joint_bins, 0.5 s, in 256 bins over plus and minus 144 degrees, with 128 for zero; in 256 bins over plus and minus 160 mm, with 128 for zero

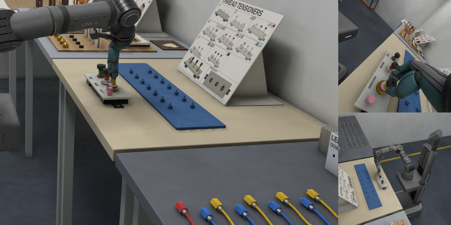R joints 84 66 100 97 -32 79 -64, 427 -67 78, 0 -1 -100, 18 98 -1, 17, tips 11 23 104, 21 53 106, 5 53 105. Torso joints 438. Base. Camera 34 -1536 470, 34 89 -31, 94 -33 8

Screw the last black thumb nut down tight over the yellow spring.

154 103 139 149 127 96 178 7 128 128 128 128 128 128 128 128 128 128 128 128 128
